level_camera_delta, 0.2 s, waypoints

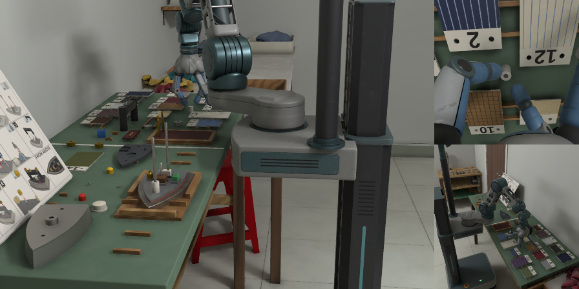R -99 447 1897, 0 100 0, -84 0 -55, 24, tips 0 -22 157, 124 0 138, 0 21 157, -124 0 138. Base. Camera 493, -1 31 95, 100 2 0

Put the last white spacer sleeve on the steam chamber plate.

R500512500500500500500t500500500i500500500m500500500r500500500 B500500500
